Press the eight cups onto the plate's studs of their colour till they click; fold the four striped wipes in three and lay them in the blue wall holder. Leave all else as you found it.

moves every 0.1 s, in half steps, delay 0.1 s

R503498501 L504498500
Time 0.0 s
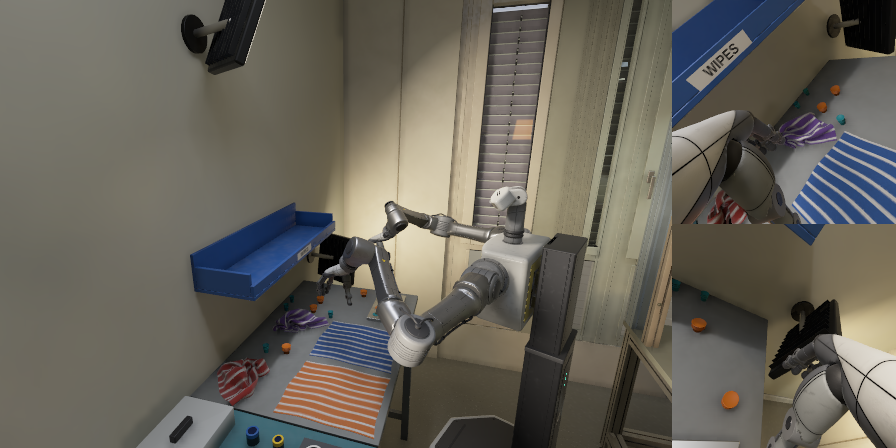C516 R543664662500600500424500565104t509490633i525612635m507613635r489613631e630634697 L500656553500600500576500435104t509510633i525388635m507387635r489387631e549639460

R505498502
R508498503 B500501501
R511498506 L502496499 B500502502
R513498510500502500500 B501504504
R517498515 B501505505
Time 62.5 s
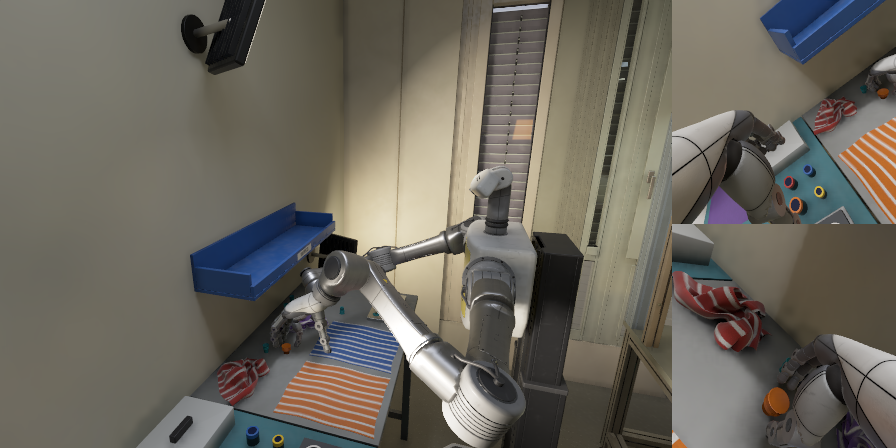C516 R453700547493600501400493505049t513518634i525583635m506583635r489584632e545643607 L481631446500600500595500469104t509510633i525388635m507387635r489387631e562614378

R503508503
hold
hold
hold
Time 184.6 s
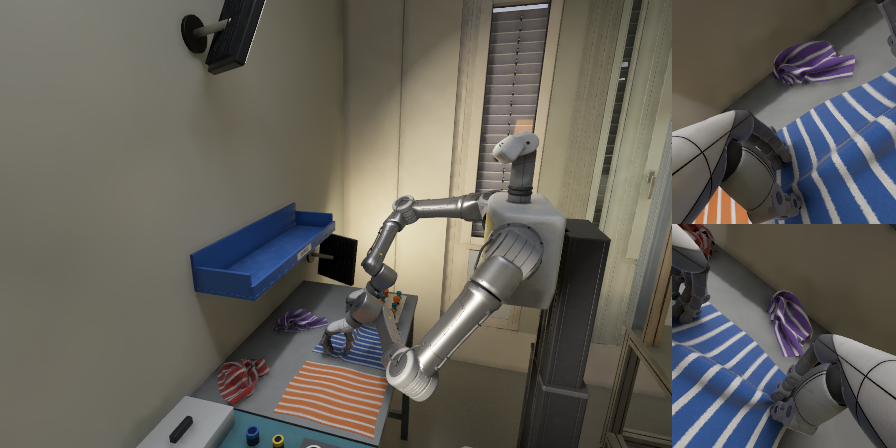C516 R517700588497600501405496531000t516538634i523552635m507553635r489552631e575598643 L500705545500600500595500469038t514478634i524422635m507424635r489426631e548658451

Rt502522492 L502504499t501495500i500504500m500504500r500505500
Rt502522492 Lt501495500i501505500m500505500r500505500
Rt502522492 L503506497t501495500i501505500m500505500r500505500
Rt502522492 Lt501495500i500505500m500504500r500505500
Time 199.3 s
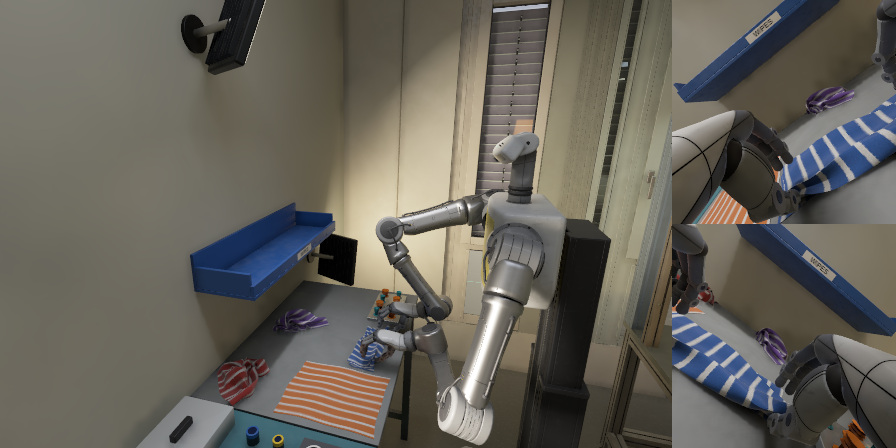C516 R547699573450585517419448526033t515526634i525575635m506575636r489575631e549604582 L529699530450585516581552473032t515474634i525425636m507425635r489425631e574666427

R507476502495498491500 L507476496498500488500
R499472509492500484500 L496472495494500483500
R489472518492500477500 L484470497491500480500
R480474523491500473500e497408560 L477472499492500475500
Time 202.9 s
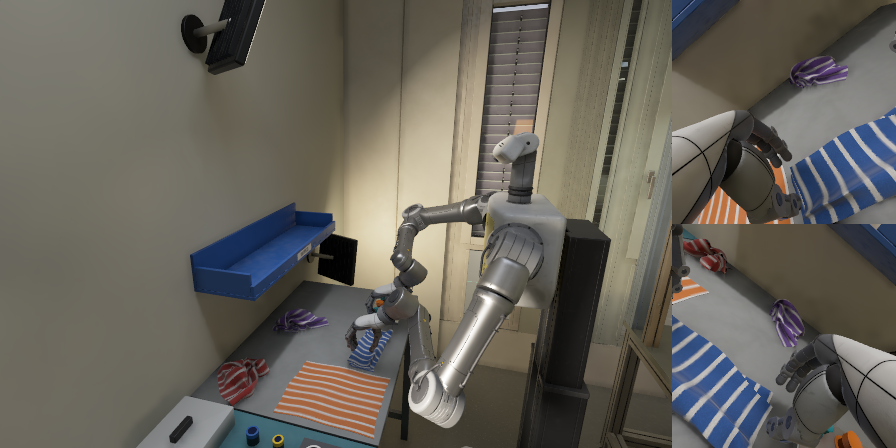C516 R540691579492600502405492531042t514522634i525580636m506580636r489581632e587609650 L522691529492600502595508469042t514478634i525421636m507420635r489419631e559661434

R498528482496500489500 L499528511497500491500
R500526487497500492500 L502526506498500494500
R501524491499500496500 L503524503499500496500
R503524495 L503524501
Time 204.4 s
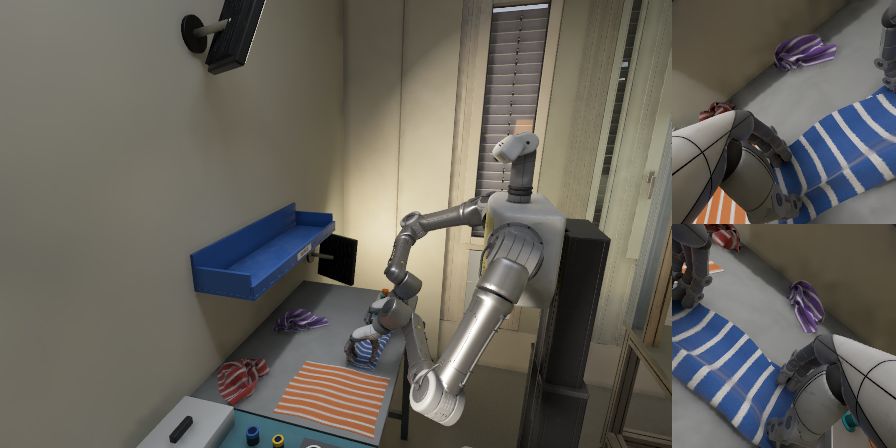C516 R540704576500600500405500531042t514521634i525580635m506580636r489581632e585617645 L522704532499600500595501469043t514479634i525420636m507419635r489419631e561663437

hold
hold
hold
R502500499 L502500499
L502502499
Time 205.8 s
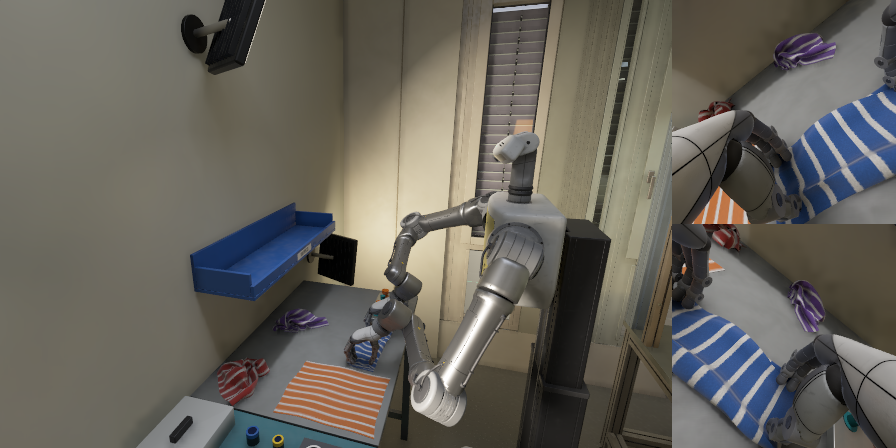C516 R540705575499600501405499531043t514521634i525580635m506580635r489581632e585617644 L521705532499600500595501469043t514479634i525420636m507420635r489419631e561663437

Ri499500500
Lm500500501
hold
R502502499
hold
hold
Lt500500499
Li499500499m500499500
Ri501501500
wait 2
Ri500500501 Lt500496500i500501500m500501500r500503500
Lt501490499i500504500m500503500r500505500
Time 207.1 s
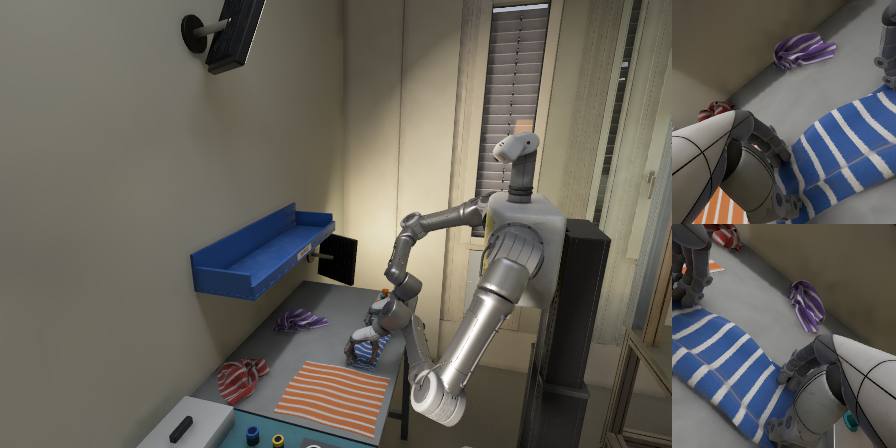C516 R540705575499600501405499531043t514521634i525580635m506580635r489581632e585618644 L521705532499600500595501469043t514479634i524420635m506420635r489419631e561663437

R502504499t501504500i500497500m500497500r500496500 Lt501483497i500508499m500505499
Rt501505500i500494500m500495500r500495500 Lt501481496i500510499m500507499r500504500
R502502499t501505500i500493500r500495500 Lt501484496i500509499m500507499r500504500
Rt501505500i500494500m500496500r500494500 Lt500490497i500508498m500506499r500505500
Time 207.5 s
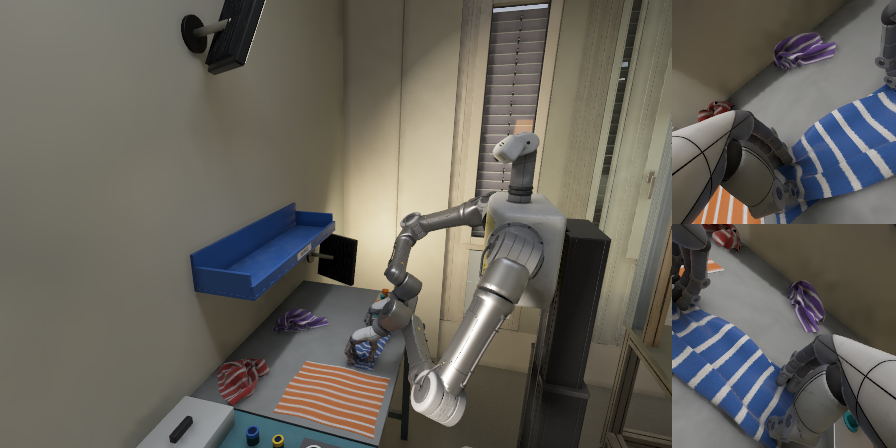C516 R539705575499600501405499531036t514524634i525577636m506577635r489577632e585618644 L521705532499600500595501469017t517461631i524429634m506426634r489425631e561663437

Rt501504500i500493499m500496500r500495500 L501502497t499493499i500507499m500505500r500505500
Rt501505500i500493500m500496501r500494500 L501502497t499495499m500505500r500505500
R504504499t501505500i500494500m500496501r500494500 L502502499t499496499i499504500m500504500r500504500
Rt501505500i500494500m500496500r500494500 Lt499495499i499504499m500504500r500504500
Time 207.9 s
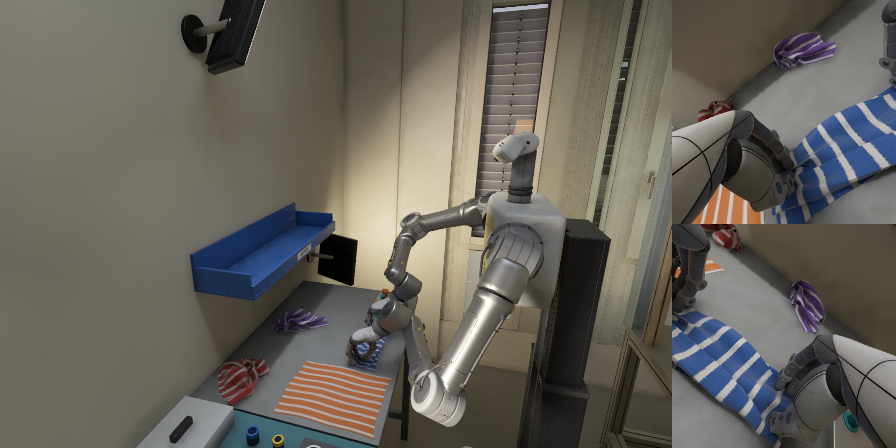C516 R539705575499600501405499531025t515529634i525569636m506572635r489570632e585618644 L521706531499600500595501469003t518453629i524436633m506433633r489431631e561663436

Rt501505500i500493500m500495500r500494500 L502504499t499495499i500505499m500504500r500504500
Rt501505500i500493500m500495500r500494500 Lt499494499i500505499
Rt501505500i500493500r500494500 Lt499494498i500506499m500504500r500503500
R503504501t501505500i500492499m500496500r500494500 Lt499493497i499506498m500504499
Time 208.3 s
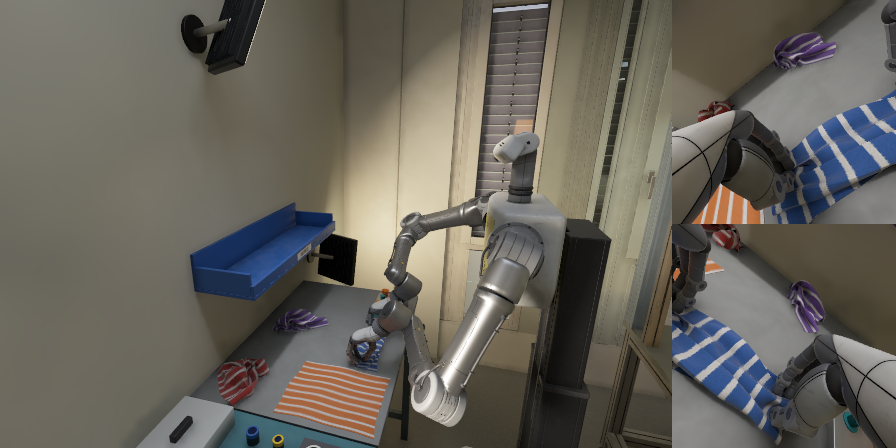C516 R539705575499600501405499531013t516534635i525562636m507565635r489562632e585618644 L521705532499600500595501469001t518453630i524437633m506435634r489436631e561663437

R503504501499500498500t501506500i500492499m500495500r500494500 Lt500492497i499507498m500505499r500502500
Rt501506499i499492498r500494500 Lt500492497r500502500
Rt500502499i499493498m500495500r500494499 Lt500492497
Ri499497499m500494500 L504502499t500491497i499508498m500505499
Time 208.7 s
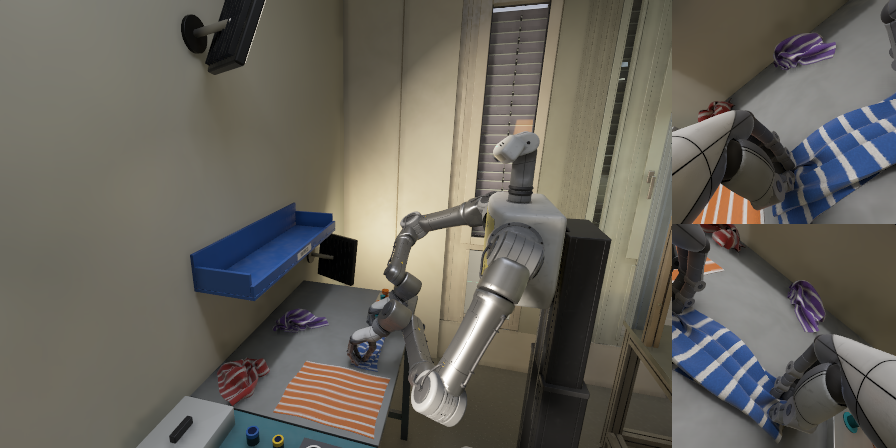C516 R539705575500600500405500531007t516536635i526557636m507563636r489555632e585617644 L521705532499600500595501469000t518453630i524437634m507436634r489438631e561663437

R504504499t501509498i498495498m500498499r500499500 Lt500491497r500501500
Rt502518495i498492497m500498498 L502504499t500491497
Rt503525492i497487495m499496497 Lt500490496i499509497m499505498r500502500
Rt503524491i497486494m499494497 Lt500489496
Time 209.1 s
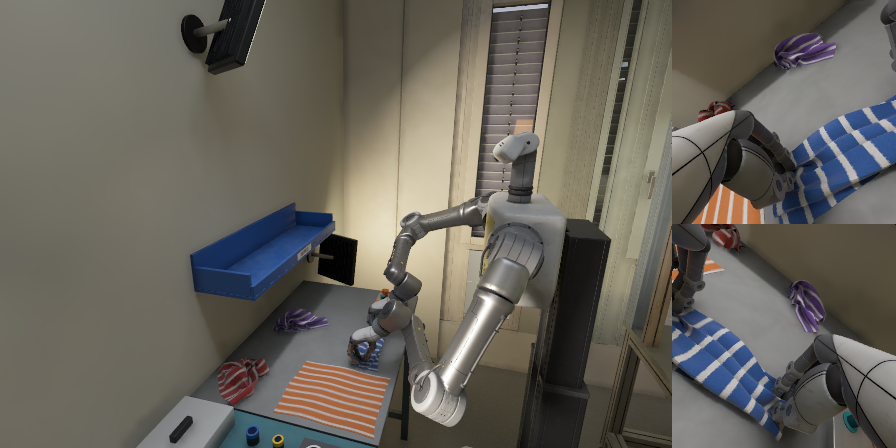C516 R539705575500600500405500531004t517538634i525556636m507561635r489553632e585617644 L521705532499600500595501469000t518453631i524438634m507437634r489439631e561663437

Rt502523491 Lt500489496
R503502501t502523491 Lt500489496
Rt502523492 L503504497t500489496
R502504499t502522492 Lt500489496m500505499
Rt502523492 Lt500489496
Rt502523492 Lt500489496i499510497
Rt502523492 L502504499t500489496m500506498r500501500
R502502499t502523491r500499500 Lt500489495
Rt502523491 Lt500488495i499511496m500506498
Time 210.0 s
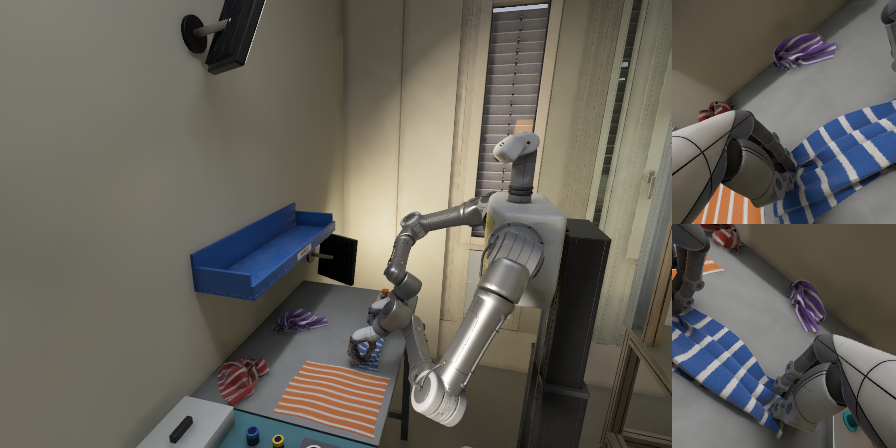C516 R540704575500600500405500531002t517540635i526556636m506561635r489553632e585617644 L521705532499600500595501469000t518453632i524438635m506438635r489441631e561663437

Rt502523491 Lt500488495m500506498r500501500
Rt502523491r500499499 Lt500488495
R502504499t502523491 Lt501488495
Rt502523491 Lt501487495
Rt502523491 Lt501487495
Rt502523491 Lt501488495
Rt502523491 Lt501488495
Rt502523491 Lt501488495
R503500501t502523491 L501500497t501488495
R503496501t502523491 L503496497t501488495
R502490499t502522491 L502488499t501488495
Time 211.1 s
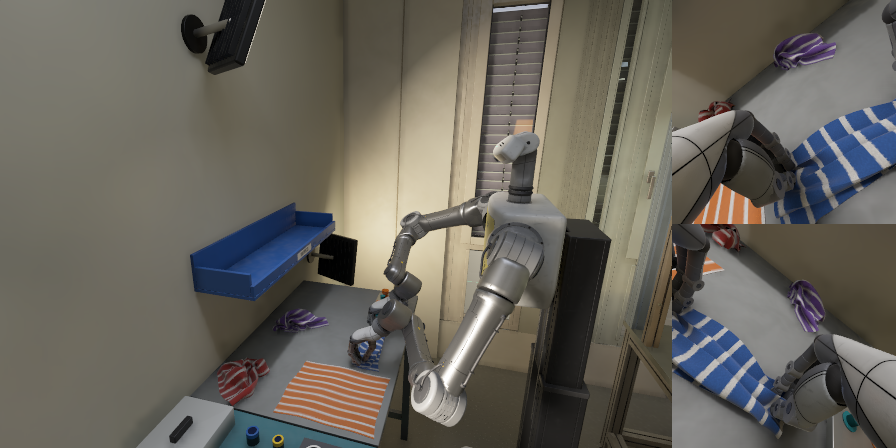C516 R540704576500600500405500531002t517540635i526556636m506561635r489552631e585617645 L521705531499600500595501469000t518453632i524438635m506438635r489442631e561663437

R502482499t502522491 L502480499t501487495
R502476499t502522491i495485494 L502474499t501487495
R503474501t502522491 L503474497499500498500t501487495m500506498
R503476501t502522491 L502474499t501487495
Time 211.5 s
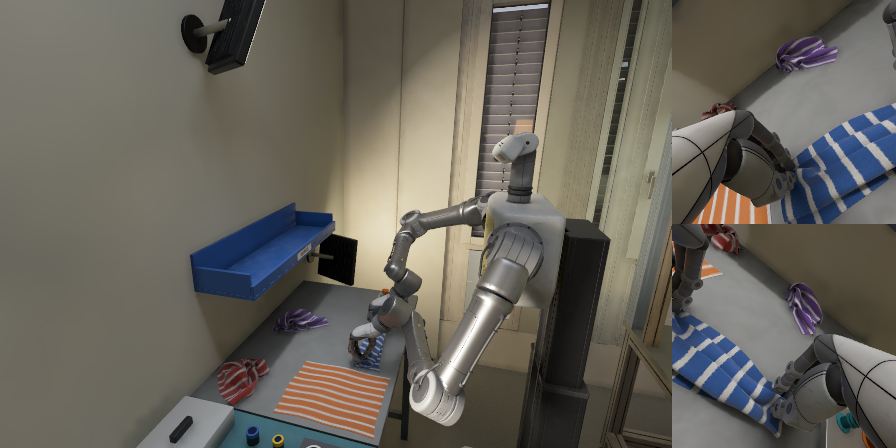C516 R540701576500600500405500531002t517540634i525557636m506561635r489552631e585615645 L522701531500600500595500469000t518453632i524437635m506438635r489442631e561663437

R503478501t502522492 L501476497t501487495r500501500
R502478499t502522492m500494498 L502476499t501487495i499512496
R502480499t502522492 L502478499t501487495m499506497
R502482499t502522492 L502482499t501487495
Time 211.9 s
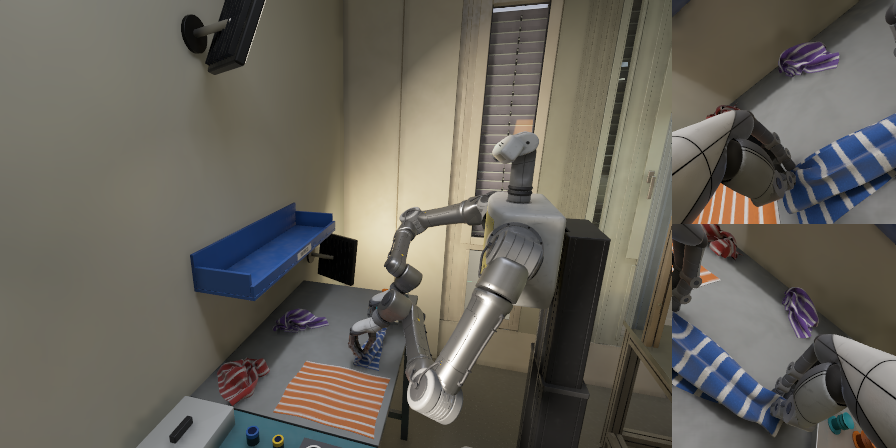C516 R540696576500600500405500531002t517541634i525557636m506560635r489552631e584612646 L522696531500600500595500469000t518453632i525438635m507439635r489443631e559662437

R502488499t502523491m500494497r500499500 L502488499t501486494m500507497r500501500
R502492499t502523491i497483494 L501492497t501486494
Rt502523491 Lt501486494
Rt502523491 Lt501486494
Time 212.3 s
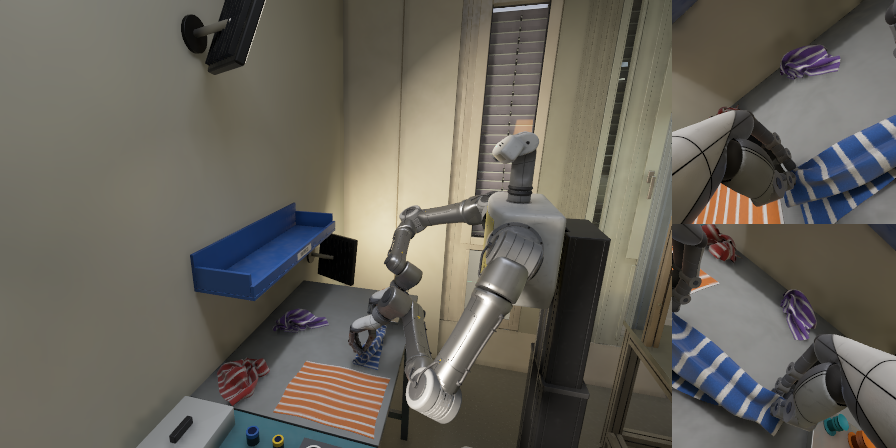C516 R540694576500600500405500531002t517540635i525557636m507560635r489552631e584611647 L522694531500600500595500469000t518453632i525438635m507439635r489444631e559662437

Rt503523491 Lt501486494
Rt503523491 Lt501486494
Rt503523491 Lt501486494
Rt503523491 Lt501486494
R502504499t503523491 L503504501t501486494
R502510499t503523491 L504510501t501486494e497498497
R502518499t503523491 L504518501t501486494
R501522497t503523491 L504522499t501486494
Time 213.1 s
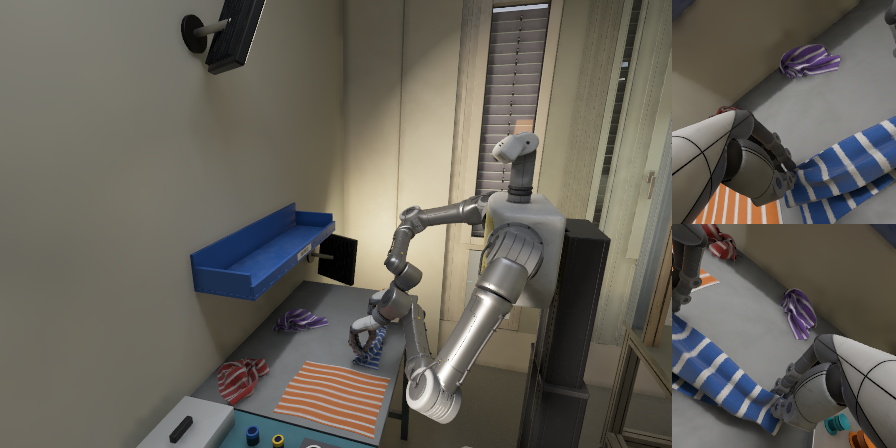C516 R540695576500600500405500531002t517540635i526556636m507560635r489552632e584611647 L522695531500600500595499469000t518453632i525438635m507439635r489444631e559662437

R501524497t503523491 L504524501502502499500t501486494
R501524497t503523491 L504524501t501486494
R501522497t503523491 L504522501t501486494
R502520499t503523491 L504520501t501486494
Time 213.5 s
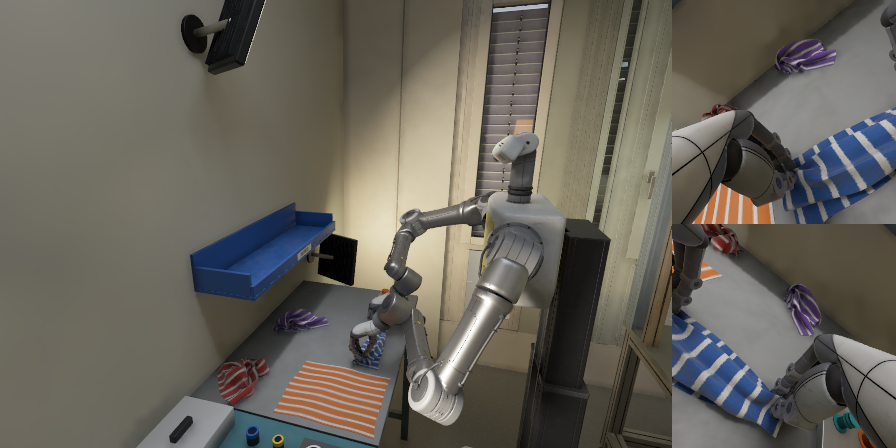C516 R540700576500600500405500531002t517540635i526556636m507560635r489552632e584614646 L522700531501600500595499469000t518453632i525438635m507439635r489444631e560662437

R502514499t503523491 L502514499t501486494
R501510497t503523491 L502510499t501486494
Rt503523491 Lt501486494
Rt503523491 Lt501486494
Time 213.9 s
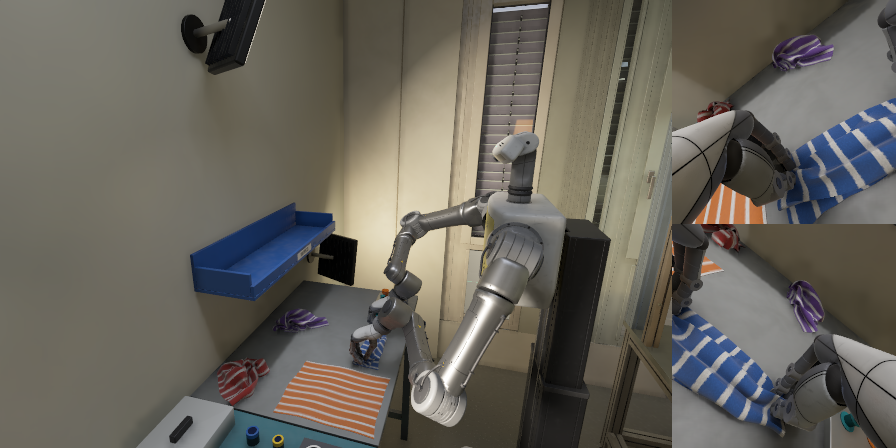C516 R540704576500600500405500531002t517540635i526556636m507560635r489552632e585617645 L523704532501600500595499469000t518453632i525438635m507439635r489444631e561663436

Rt503523491 Lt501486494
Rt503523491 Lt501486494
Rt503523491 Lt501486494
Rt503523491 L502500499t501486494
Rt503523491 L502502499t501486494
Rt503523491 Lt501486494
R502500499t503523491 L502502499t501486494
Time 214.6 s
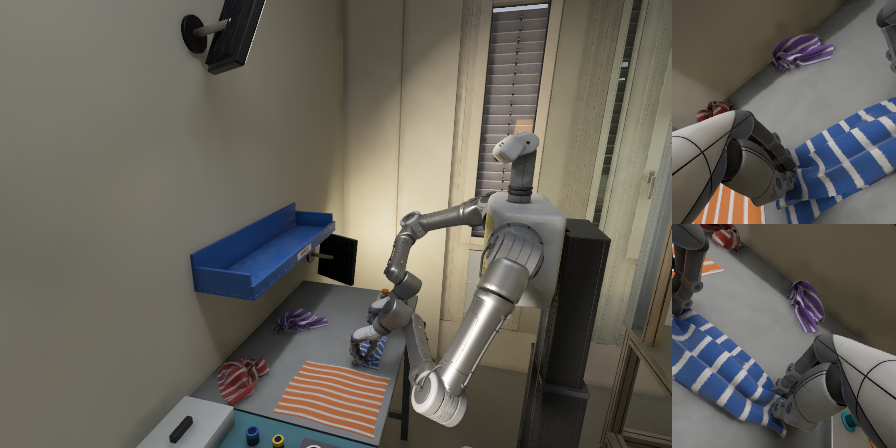C516 R540704576500600500405500531002t517540635i526556636m507560635r489552632e585617645 L523704532501600500595499469000t518453632i525438635m507439635r489444631e562663436

Rt503523491 L502502499t501486494
Rt503523491 Lt501486494
Rt503523491 Lt501486494
Rt503523491 Lt501486494
Rt503523491 Lt501486494
Rt503523491 Lt501486494
Rt502523491i496485494 Lt501486494m499506497
Rt501512495i498495498m500501499r500508501 Lt499496498i499504498m499499499r499493501
Rt498492499i500514501m500514501r500519501 Lt497515502i500489500m500486500r500486501
Rt496479499i501526499m500518500r500530500 Lt495528502i500479500m500482500r500476500
Rt496475500i500525499m500518500r500521499 Lt495531502i500479501m500483500r500482500
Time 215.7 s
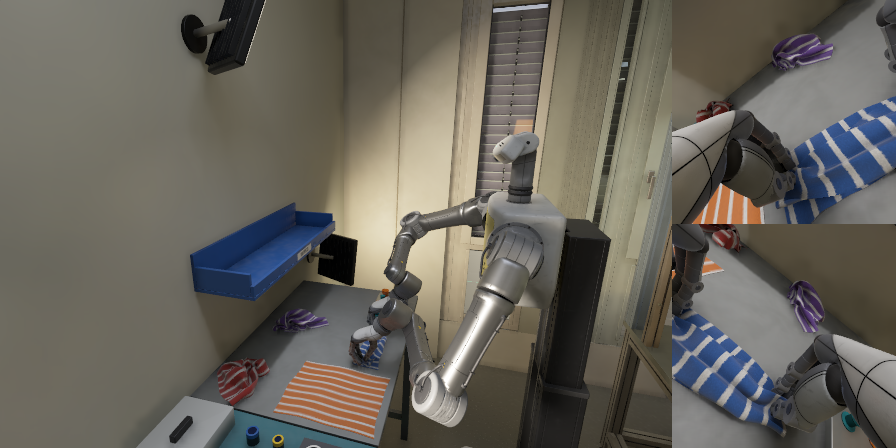C516 R540704576500600500405500531005t517540634i525559637m507565635r489560632e585617645 L523705532501600500595499469002t518455632i525436635m506435635r488437632e562663436

R502498499t497483500i499517498m500513500r500511499 Lt496524500m500487500r500488500
Rt499494500i499506499m500507500r500506499 Lt499508500i500496500m500493500r500493500
Ri500502500r500504500 Lt500499500
hold
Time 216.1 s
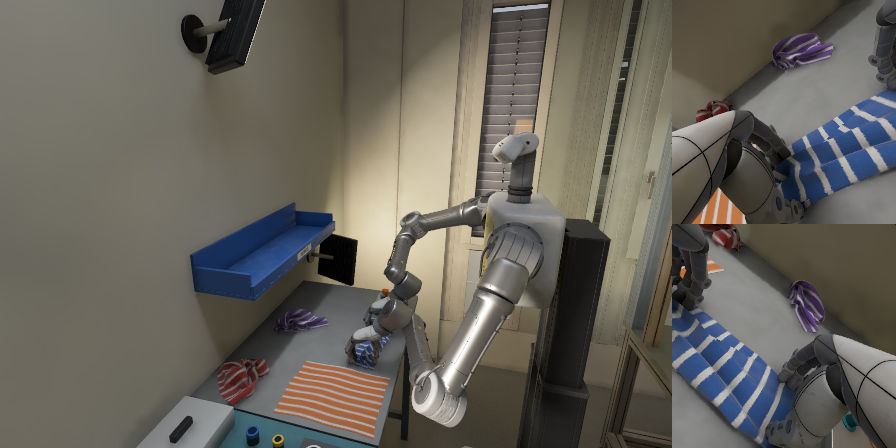C516 R540704576500600500405500531051t513517634i525584635m507584635r489582631e585617645 L523705532501600500595499469054t513487634i525416636m507416635r489417632e562664436

hold
hold
L502500499
R502500499 L502502499
L502504499
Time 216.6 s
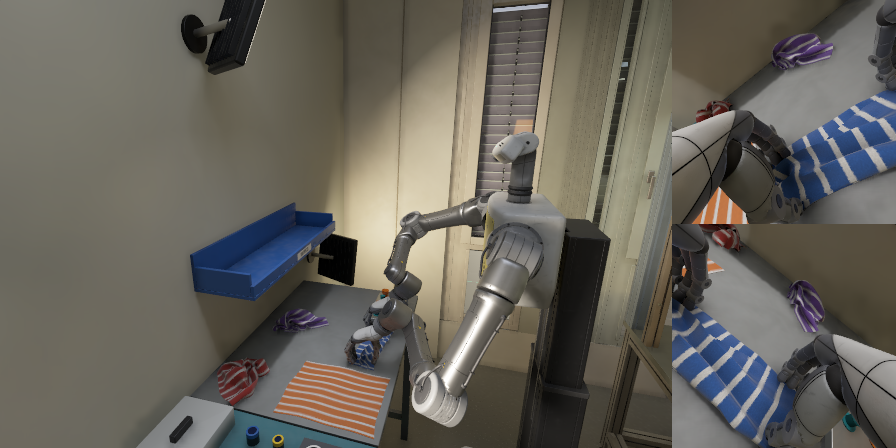C516 R540704576500600500405500531052t513517634i525585635m507585635r489585631e585617645 L523705532501600500595499469051t513483634i525416636m507415635r489415632e562664436

hold
R502500499
L501504497
hold
R502500499 L502502499i500499500
Lm500499501
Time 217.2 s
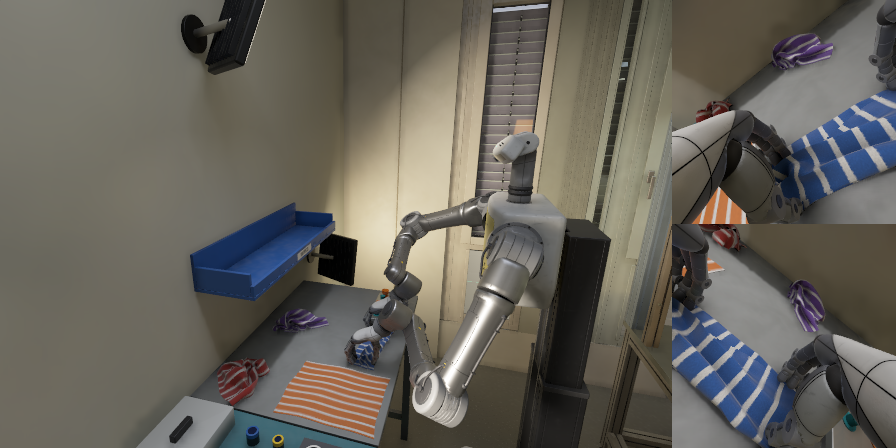C516 R540704576500600500405500531052t513517634i525585635m507585635r489585631e585617645 L523705532500600500595500469050t513483634i525416635m506416635r489415632e562664436

hold
hold
R502500499 Lm500498501
hold
hold
R500500500 Li500498500
L501500497
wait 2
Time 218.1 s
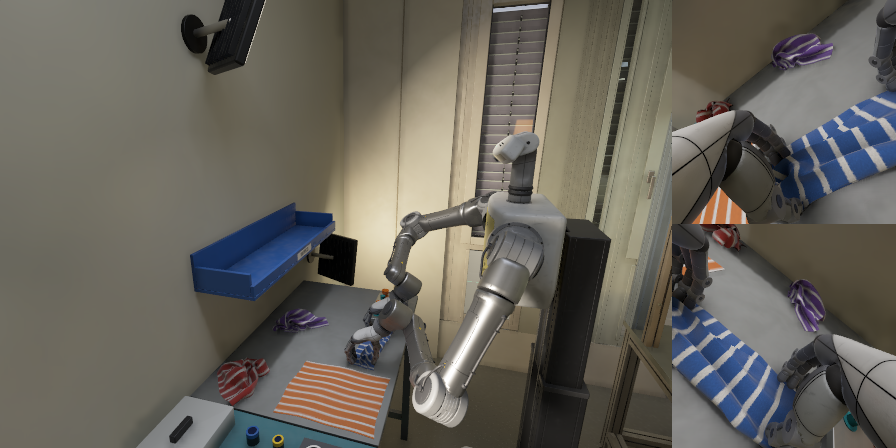C516 R540705576500600500405500531052t513517634i525585635m507585635r489585631e585617644 L523705532500600500595500469051t513483634i525415635m506416635r489415632e562664436

L502502499i501500500m500498501
hold
Rm499500501 L502500499i500501500
R502494499t500501500 L502496499
R502488499 L501488497500498500500
R502480499 L501480497m501498500
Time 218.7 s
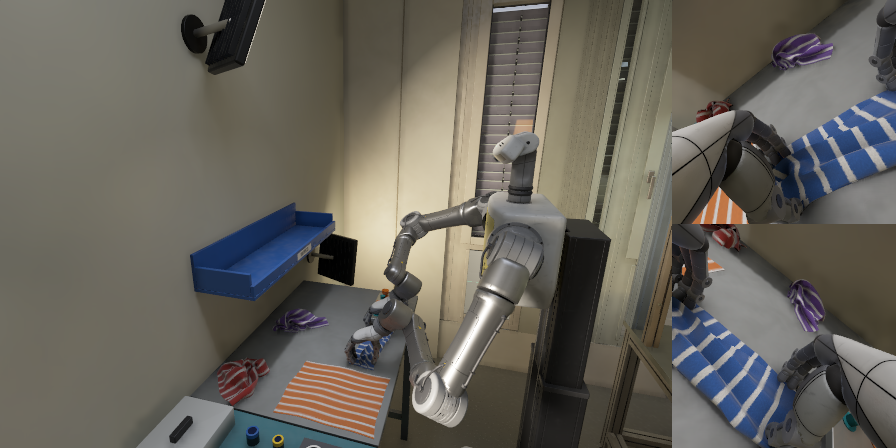C516 R540704576500600500405500531051t513517634i525585635m506585636r489585631e585617645 L523705532500600500595500469052t513483634i525415635m506415636r489415632e562664437

R502472499498500501500m501500500 L501472497m500500499
R503466503 L500468494m500501499
R504466507 L497464491
R506468511 L496466489m500501500
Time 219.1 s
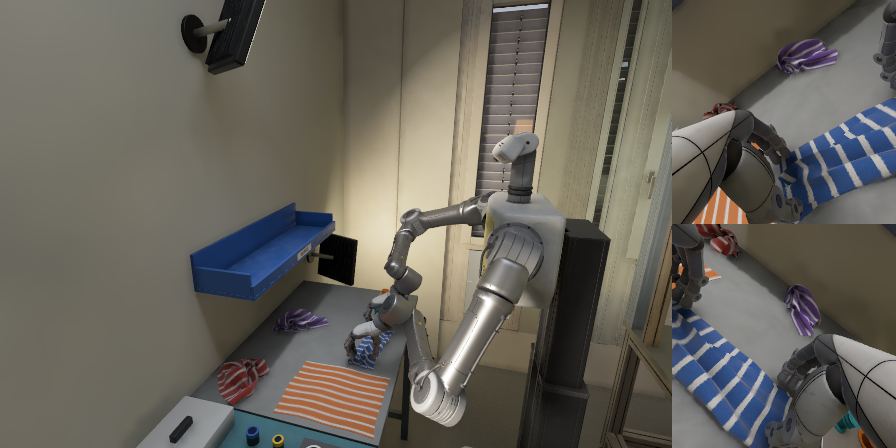C516 R540699576500600499405500531051t513518634i525585635m507585636r489585631e585614646 L522699531500600500595500469052t513483634i525415635m507414635r489415632e561663436

R506470513t500499500 L494468487
R506476511 L496474489
R505482509 L497482491
hold
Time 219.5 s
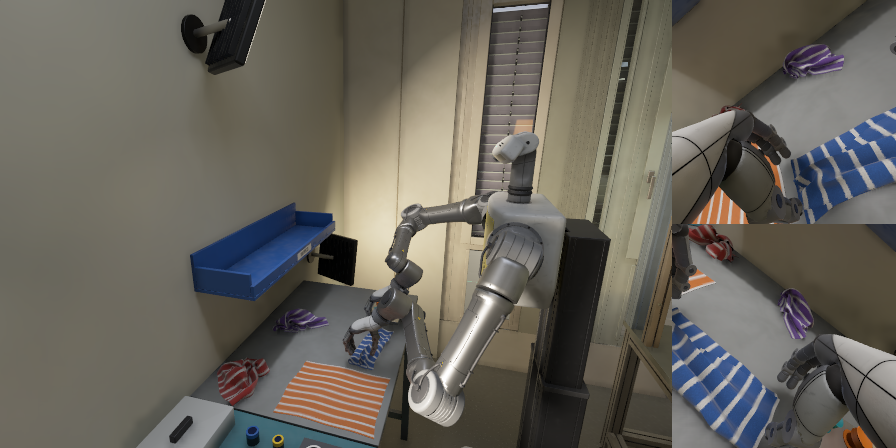C516 R541693579500600499405500531051t513517634i525585635m507585636r489585631e586609649 L521693529500600500595500469051t513483634i525415635m507415635r489415632e560662435

R503496501
L502498499
hold
Rt500502500i500498500m500497499r500498500 Lt500499500i500502500m500502500r500502500
R506502494t501505500i500495500m500494499r500495500 L508502499t501495500i500505500m500505500r500505500e496498499
R513506489500498500500t501508500i500492500r500495500 L513506502500502500500m500505500r500505500
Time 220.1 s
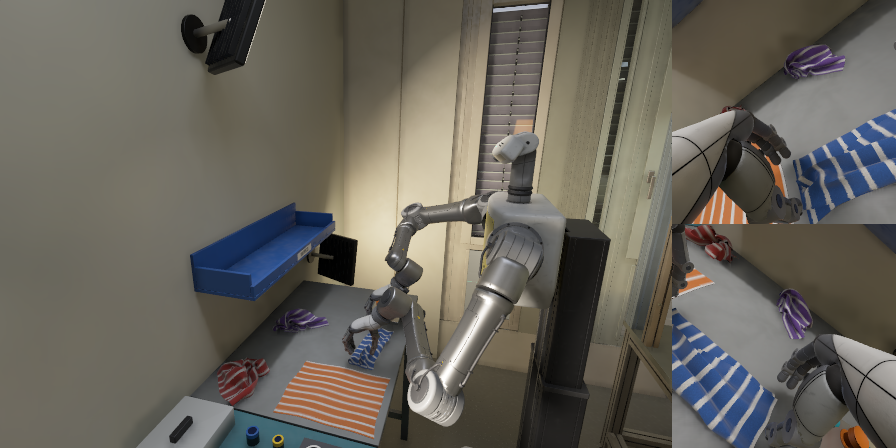C516 R541693579500600499405500531051t513517634i525584635m507584636r489585631e586608650 L521693528500600500595500469051t513483634i525416635m507416635r489415632e559661435

R520510483t501504500i500495500m500495500r500495500 L520510504500504500500t501496500i500505500m500505500r500506500
R525512479502496499500t501503500i500495500m500496500r500495500 L525512506500504500500t501496500i500505500m500505500r500505500
R527514479502496499500t500503500m500496500r500495500 L528514508500504500500i500505500m500504500
R527514479500496500500i500497500r500497500 L525516506500506500500t501497500i500503500
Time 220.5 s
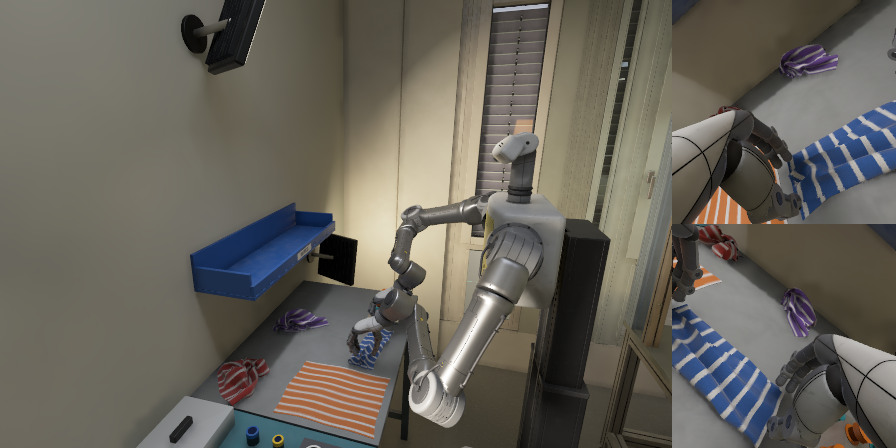C516 R544695576500600500404500529037t514523634i525577635m507577635r489578631e586611648 L524695529500600500595500468039t514477634i525422635m507422635r489423632e560662434

R525516479500496500500m500499500 L521518506
R523518480500496500500t500508499i499494499m500498500 L516520503500502500500t500491498i499505499m500503499
R516520486t500501500i499500500m500500501 L511522501t500499500i499500500m500501500
R512522492i500501500 L506522500t500496500i500502500m500502500
